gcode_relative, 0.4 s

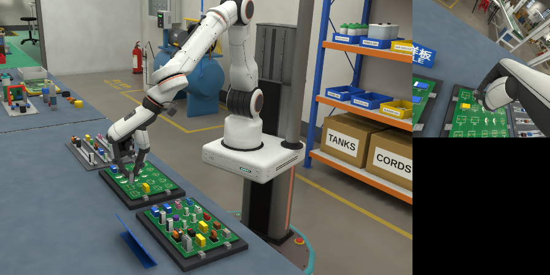R 640 8 86, -5 1 -100, 81 -59 -5, 0, tips 21 51 176, 23 79 178, 9 64 89, -15 61 79, -31 59 72. Base. Camera 1356 882 605, -72 -60 -35, -64 76 3

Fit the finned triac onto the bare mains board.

G91 G1 X4.8 Y21.5 Z-14.4 A0.0 B0.1 C11.3 S0.0
